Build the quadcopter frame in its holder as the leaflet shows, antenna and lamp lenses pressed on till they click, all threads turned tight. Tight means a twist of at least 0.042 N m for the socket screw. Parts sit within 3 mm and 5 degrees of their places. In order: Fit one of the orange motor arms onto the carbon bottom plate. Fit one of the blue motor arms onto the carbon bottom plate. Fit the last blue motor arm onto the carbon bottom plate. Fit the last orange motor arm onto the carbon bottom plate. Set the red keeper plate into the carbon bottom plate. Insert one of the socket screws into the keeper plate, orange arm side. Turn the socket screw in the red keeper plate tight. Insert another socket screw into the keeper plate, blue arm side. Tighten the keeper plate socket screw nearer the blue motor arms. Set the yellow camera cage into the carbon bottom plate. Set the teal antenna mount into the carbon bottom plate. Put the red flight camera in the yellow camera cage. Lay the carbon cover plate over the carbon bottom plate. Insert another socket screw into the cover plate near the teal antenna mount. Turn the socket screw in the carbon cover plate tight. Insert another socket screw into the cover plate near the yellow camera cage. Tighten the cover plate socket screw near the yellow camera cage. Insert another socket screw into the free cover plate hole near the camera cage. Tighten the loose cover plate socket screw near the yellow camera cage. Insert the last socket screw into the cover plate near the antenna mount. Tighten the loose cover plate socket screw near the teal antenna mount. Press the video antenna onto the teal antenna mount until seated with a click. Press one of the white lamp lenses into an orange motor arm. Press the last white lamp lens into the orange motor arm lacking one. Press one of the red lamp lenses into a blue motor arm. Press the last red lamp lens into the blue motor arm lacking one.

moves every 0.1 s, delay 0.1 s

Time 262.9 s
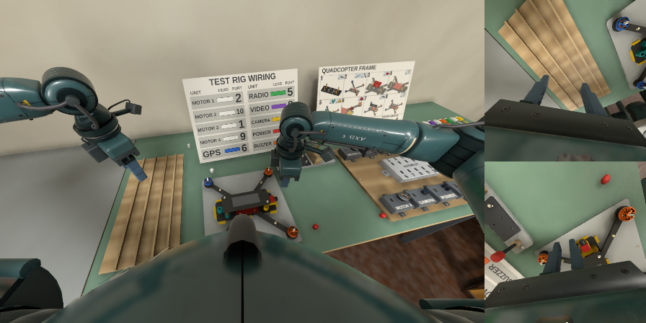C548 R538605325510600500494500400017e603552300 L432588316500600500581501442062e377526266 E500548

R547504552501470492500
R541503545502474492500
R531503535502480494500
R524503528502484496500
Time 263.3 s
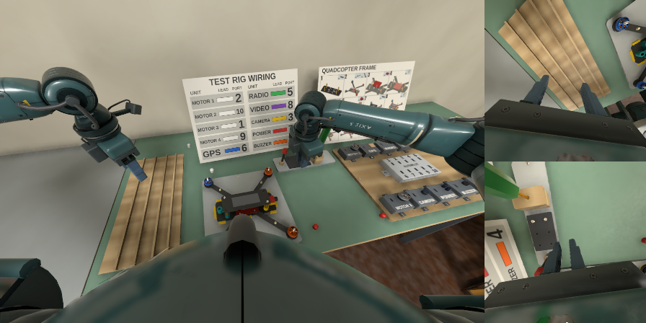C548 R556607344519598506531500405017e607549298 L432588316500600500581501442062e377526266 E500548

R522503526502486496500
R518506520502489497500
R510510511501493498500
R504513505
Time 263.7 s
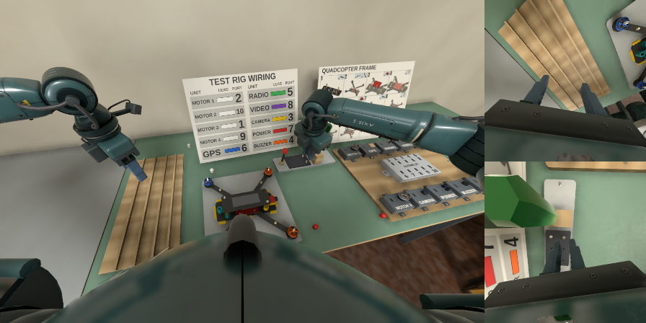C548 R564609354522597512548500412017e608548297 L432588316500600500581501442062e377526266 E500548

R502514503501498499500
R501511502
R501505501500499500500
R500501500
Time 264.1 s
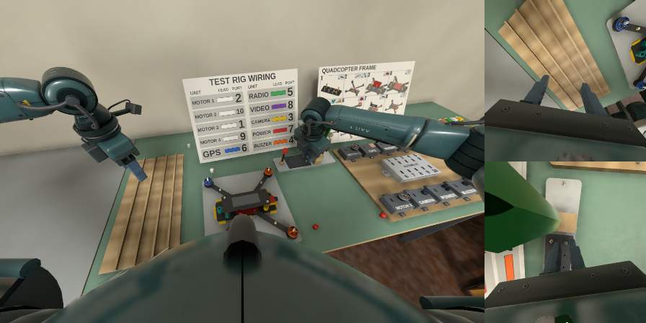C548 R565614355523597513550500414017e607550297 L432588316500600500581501442062e377526266 E500548

hold
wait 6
R500501500
hold
hold
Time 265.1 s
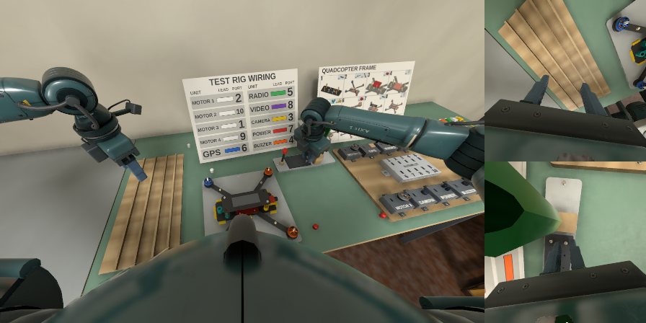C548 R565614355522597513551500414017e607550297 L432588316500600500581501442062e377526266 E500548

hold
R500504500
R501508500
R501510500500501500500
R500508500
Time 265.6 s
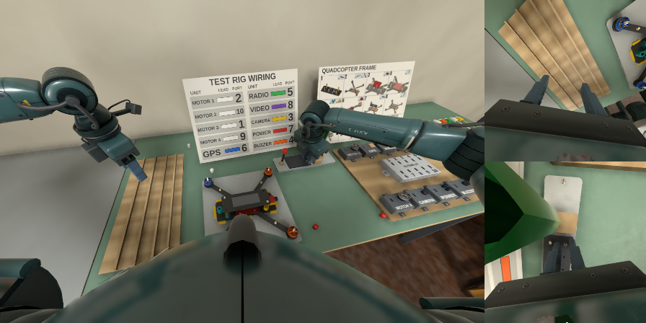C548 R566616355522597513550500414017e607551297 L432588316500600500581501442062e377526266 E500548

R499505500
hold
hold
R500500500500500500483
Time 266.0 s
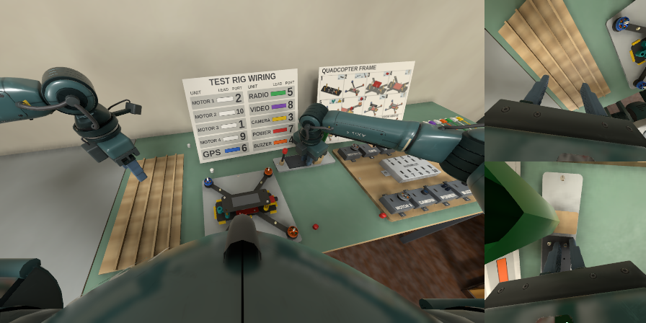C548 R565618355522597513550500413017e607552297 L432588316500600500581501442062e377526266 E500548

hold
hold
hold
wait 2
R500497500
